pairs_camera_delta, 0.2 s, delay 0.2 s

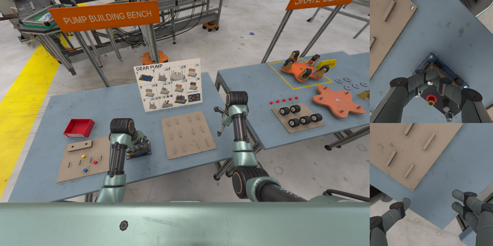R 213 31 767, 0 55 83, 58 -68 45, 69, tips 0 -44 146, 12 43 147, -12 43 146. L -230 128 750, 6 48 87, -62 71 -35, 0, tips 0 9 144, 12 3 142, -12 -11 147. Base. Head 0 56. Camera 777, 0 -55 -83

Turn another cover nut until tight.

R: position x=+0 y=+0 z=+0 thumb thumb_x=+0 thumb_y=+0 thumb_z=+0 index index_x=+0 index_y=+0 index_z=+0 middle middle_x=+0 middle_y=+0 middle_z=+0 | L: position x=+0 y=-1 z=+0 rotation rx=+0.0 ry=+1.9 rz=+2.9 thumb thumb_x=+0 thumb_y=-19 thumb_z=-10 index index_x=+0 index_y=+7 index_z=-4 middle middle_x=+0 middle_y=+23 middle_z=-12 | base forward=+0 left=+0 turn_left=+0.0 | head pan=+0.2 tilt=+0.0
